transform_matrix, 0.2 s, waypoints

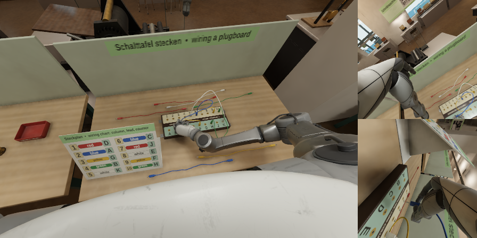R 507 -101 910, 86 -15 -49, 18 98 2, 0, tips 18 40 122, 19 63 124, 7 48 68, -11 47 60. L 553 -106 1473, 0 0 -100, -100 0 0, 73, tips 9 10 133, 16 -112 134, 6 -47 80, -11 -44 71. Base. Head -10 59. Camera 123 -14 1610, 50 -9 -86, -18 -98 0
right matrix: -0.480 0.177 0.859 0.507 0.103 0.984 -0.145 -0.101 -0.871 0.019 -0.491 0.910; gripper: 0.000; thumb: 0.018 0.040 0.122; index: 0.019 0.063 0.124; middle: 0.007 0.048 0.068; ring: -0.011 0.047 0.060
left matrix: 0.001 -1.000 -0.002 0.553 -1.000 -0.001 0.002 -0.106 -0.002 0.002 -1.000 1.473; gripper: 0.073; thumb: 0.009 0.010 0.133; index: 0.016 -0.112 0.134; middle: 0.006 -0.047 0.080; ring: -0.011 -0.044 0.071
base: 0.000 0.000 0.000
head: -0.181 1.030

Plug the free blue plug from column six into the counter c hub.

right matrix: -0.453 0.176 0.874 0.507 0.130 0.983 -0.131 -0.101 -0.882 0.054 -0.468 0.892; thumb: 0.020 0.054 0.117; index: 0.022 0.048 0.117
left gripper: 0.074; index: 0.016 -0.113 0.135; middle: 0.007 -0.047 0.081; ring: -0.010 -0.043 0.072
